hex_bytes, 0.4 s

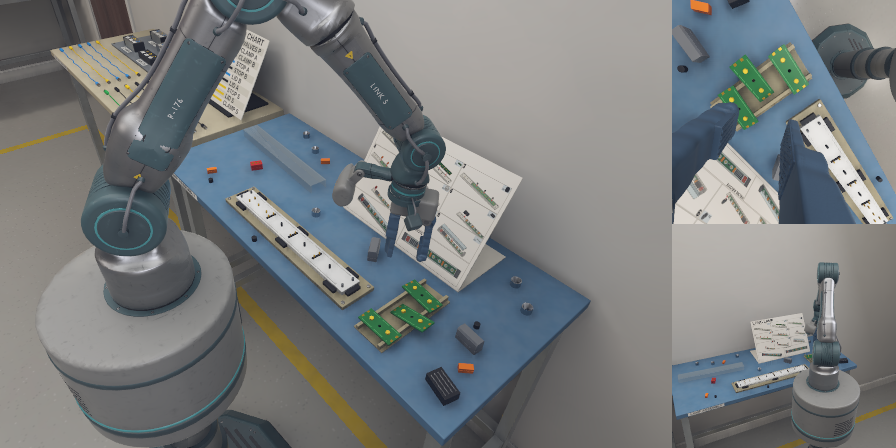R 124 661 720, -8 100 1, -97 -9 21, 47. Base. Camera 853, 1 64 77, 100 -1 0

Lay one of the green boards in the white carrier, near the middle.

6DC558C7F71B8C9116795800800800
